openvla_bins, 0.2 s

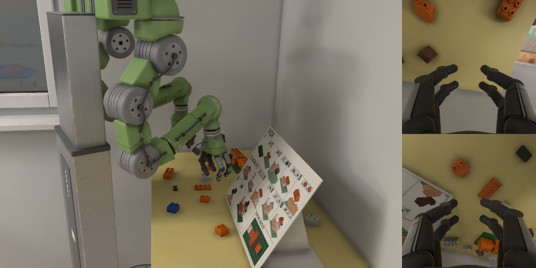R 55 140 1348, 10 90 43, -68 -25 69, 42, tips 18 -28 147, 18 29 147, -18 29 147, -18 -29 147. L -87 46 1635, -2 94 33, -96 8 -26, 42, tips 19 29 147, 18 -29 147, -18 -29 147, -18 28 146. Base. Camera 654, 1 -94 -33

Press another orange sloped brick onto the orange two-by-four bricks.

113 137 111 128 73 110 83 128 128 128 128 128 128 128 128 128 128 128 128 128 128 128 128 128 128 84 128 128 128 128 128 128 128 128 128 128 128 128 128 128 128
